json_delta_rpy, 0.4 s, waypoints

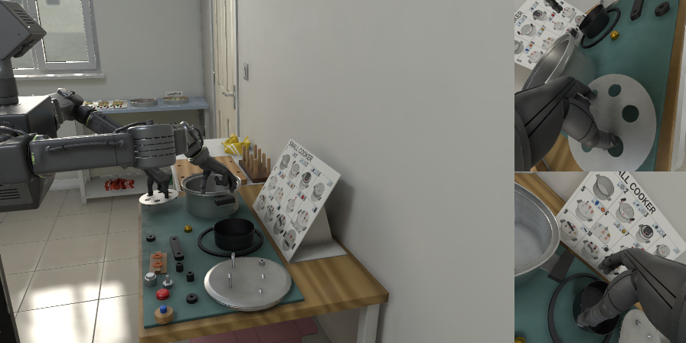R 564 73 152, 0 0 -100, 100 0 0, 75, tips 13 -4 104, 20 83 105, 6 83 105, -8 34 55, -18 33 50. L 394 328 41, 0 0 -100, -76 65 0, 34, tips 13 -6 104, 13 -68 105, 5 -38 53, -8 -34 48, -18 -35 43. Base. Camera 375 -1097 624, 24 91 -33, 97 -26 0

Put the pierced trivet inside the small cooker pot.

{"right": {"position": {"x": -0.5, "y": -0.2, "z": 0.3}, "thumb": {"thumb_x": 0.0, "thumb_y": -0.3, "thumb_z": 0.0}, "index": {"index_x": -0.1, "index_y": 0.4, "index_z": -0.1}, "middle": {"middle_x": 0.0, "middle_y": -0.2, "middle_z": 0.0}, "ring": {"ring_x": 0.0, "ring_y": 0.1, "ring_z": -0.5}, "little": {"little_x": 0.1, "little_y": 0.1, "little_z": 0.0}}, "left": {"position": {"x": 15.6, "y": -6.6, "z": 94.5}, "rotation": {"roll": -0.1, "pitch": 0.0, "yaw": 2.7}, "grip": 0.23, "thumb": {"thumb_x": 0.8, "thumb_y": -12.6, "thumb_z": -0.1}, "index": {"index_x": 0.7, "index_y": 10.2, "index_z": -0.8}, "middle": {"middle_x": 0.0, "middle_y": -0.2, "middle_z": -0.3}, "ring": {"ring_x": -1.0, "ring_y": -1.1, "ring_z": -1.2}, "little": {"little_x": -1.0, "little_y": -0.1, "little_z": -1.1}}, "base": {"forward": -0.1, "left": 0.0, "turn_left": 0.0}}
